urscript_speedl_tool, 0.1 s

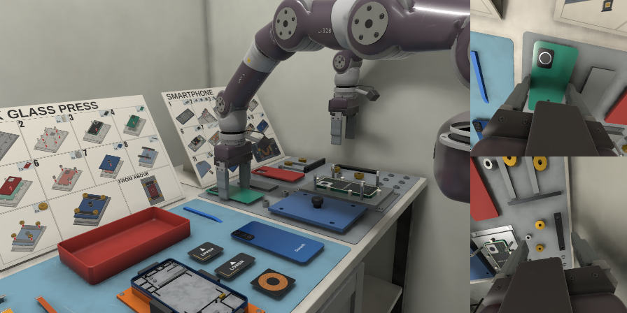R 322 216 1008, -1 100 1, 66 0 75, 88. L -13 303 826, -1 100 1, 66 0 75, 71. Base. Camera 322, -1 25 97, 100 4 0

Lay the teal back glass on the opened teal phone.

speedl(in_tool([0.000, 0.000, 0.000, 0.00, 0.00, 0.00]), a=5) # right
rq_move(18) # right
speedl(in_tool([-0.001, -0.004, -0.020, 0.00, 0.00, 0.00]), a=5) # left
rq_move(68) # left
set_base([0.000, 0.000, 0.00])
